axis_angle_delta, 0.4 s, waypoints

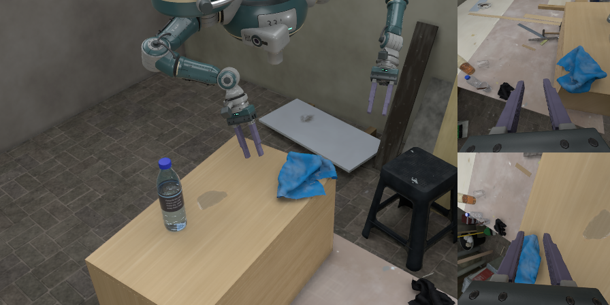R 382 -181 573, 41 13 -90, -60 -71 -38, 34. L 341 243 583, 59 -49 -64, -64 -77 0, 34. Camera 1634 -569 1549, -78 20 -59, 30 95 -8

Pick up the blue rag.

right position: -0.4 8.3 -5.7; rotation: -0.27 -0.39 0.88 39.6
left position: 0.0 -0.1 0.0; rotation: 0.05 -0.35 -0.94 0.1
